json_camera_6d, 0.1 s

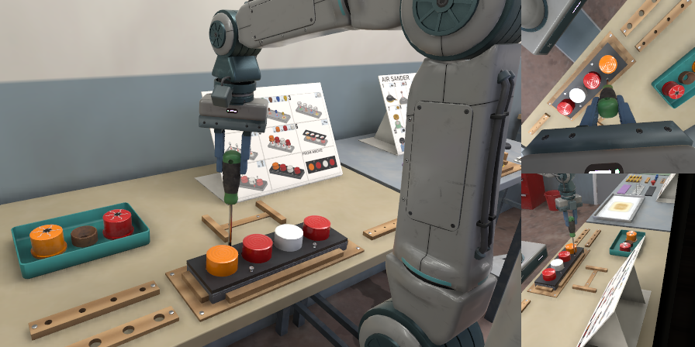R -51 -14 716, -6 91 40, -99 -9 5, 31. Base. Camera 1351, 6 -92 -40
{"arm": {"position": [-0.051, -0.014, 0.716], "rotation": [-0.083, 0.397, -0.914, -0.994, -0.092, 0.051], "gripper": 0.031}, "base": [0.000, 0.000, 0.000]}

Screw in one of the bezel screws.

{"arm": {"position": [-0.052, -0.007, 0.719], "rotation": [-0.157, 0.389, -0.908, -0.986, -0.120, 0.120], "gripper": 0.021}, "base": [0.000, 0.000, 0.000]}
